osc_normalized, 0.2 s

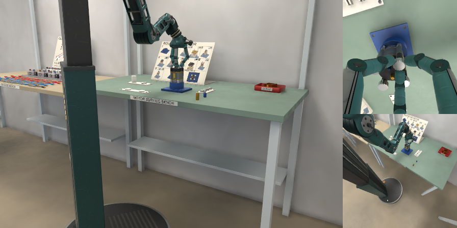R 451 295 1003, -1 0 -100, -99 16 1, 20, tips 0 -19 151, 16 9 151, -16 9 151. Base. Camera -227 -1204 1166, 38 89 -26, 92 -39 0

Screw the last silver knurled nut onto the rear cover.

[0.002, -0.002, 0.001, -0.005, 0.000, 0.652, 0.71, 0.000, -0.022, 0.008, 0.002, 0.005, 0.008, -0.003, -0.001, 0.008, 0.000, 0.000, 0.000]
